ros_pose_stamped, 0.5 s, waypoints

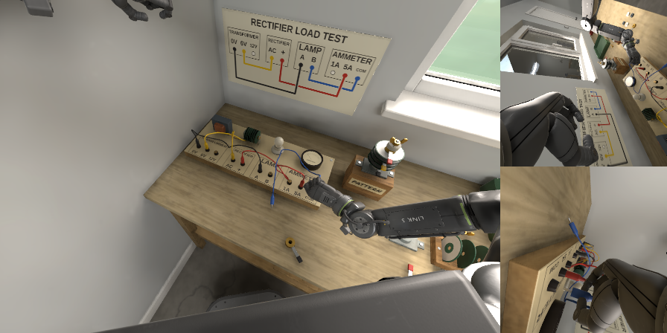R 452 -278 82, 89 -20 -41, 28 95 14, 1, tips 13 28 90, 16 47 91, 6 37 53, -9 36 47, -18 35 43. L 603 97 520, 57 -21 -79, 22 97 -10, 13, tips 14 -21 90, 14 -58 91, 5 -36 62, -8 -34 56, -18 -33 50. Base. Camera 126 -12 673, 58 -9 -81, -15 -99 0
right_pose: {position: {x: 0.4518, y: -0.2779, z: 0.0823}, orientation: {x: 0.156, y: 0.825, z: -0.019, w: 0.543}}
right_gripper: {position: 0.0013}
right_thumb: {thumb_x: 0.0131, thumb_y: 0.0280, thumb_z: 0.0903}
right_index: {index_x: 0.0159, index_y: 0.0465, index_z: 0.0912}
right_middle: {middle_x: 0.0056, middle_y: 0.0374, middle_z: 0.0527}
right_ring: {ring_x: -0.0087, ring_y: 0.0360, ring_z: 0.0466}
right_little: {little_x: -0.0183, little_y: 0.0348, little_z: 0.0427}
left_pose: {position: {x: 0.6032, y: 0.0968, z: 0.5204}, orientation: {x: 0.088, y: 0.942, z: -0.084, w: 0.313}}
left_gripper: {position: 0.0133}
left_thumb: {thumb_x: 0.0143, thumb_y: -0.0210, thumb_z: 0.0902}
left_index: {index_x: 0.0142, index_y: -0.0576, index_z: 0.0912}
left_middle: {middle_x: 0.0052, middle_y: -0.0363, middle_z: 0.0623}
left_ring: {ring_x: -0.0082, ring_y: -0.0336, ring_z: 0.0556}
left_little: {little_x: -0.0175, little_y: -0.0331, little_z: 0.0500}
base: {forward: 0.0000, left: 0.0000, turn_left: 0.000}

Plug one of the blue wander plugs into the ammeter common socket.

right_pose: {position: {x: 0.4528, y: -0.2774, z: 0.0750}, orientation: {x: 0.145, y: 0.829, z: -0.036, w: 0.538}}
right_gripper: {position: 0.0000}
right_thumb: {thumb_x: 0.0173, thumb_y: 0.0489, thumb_z: 0.0773}
right_index: {index_x: 0.0198, index_y: 0.0275, index_z: 0.0771}
right_ring: {ring_x: -0.0090, ring_y: 0.0354, ring_z: 0.0471}
right_little: {little_x: -0.0179, little_y: 0.0347, little_z: 0.0427}
left_pose: {position: {x: 0.6036, y: 0.0967, z: 0.5201}, orientation: {x: 0.088, y: 0.942, z: -0.084, w: 0.313}}
left_gripper: {position: 0.0136}
left_thumb: {thumb_x: 0.0142, thumb_y: -0.0207, thumb_z: 0.0904}
left_index: {index_x: 0.0144, index_y: -0.0583, index_z: 0.0913}
left_middle: {middle_x: 0.0052, middle_y: -0.0363, middle_z: 0.0624}
left_little: {little_x: -0.0173, little_y: -0.0331, little_z: 0.0501}
base: {forward: 0.0001, left: -0.0001, turn_left: 0.000}
